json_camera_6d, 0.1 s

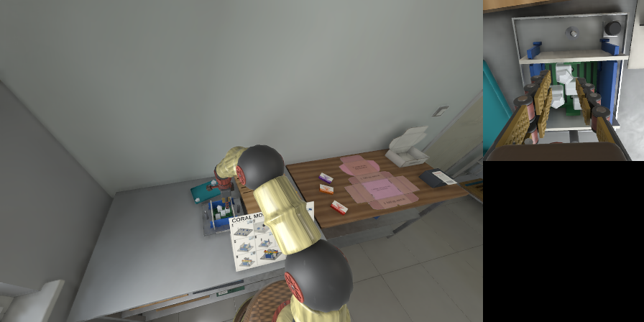R -88 246 981, 0 72 70, 22 68 -70, 34. Base. Camera 1834, 0 -72 -70
{"arm": {"position": [-0.088, 0.246, 0.981], "rotation": [0.974, -0.154, 0.164, 0.225, 0.678, -0.700], "gripper": 0.034}, "base": [0.000, 0.000, 0.000]}

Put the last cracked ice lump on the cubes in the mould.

{"arm": {"position": [-0.115, 0.229, 0.983], "rotation": [0.975, -0.151, 0.161, 0.221, 0.675, -0.704], "gripper": 0.034}, "base": [0.000, 0.000, 0.000]}
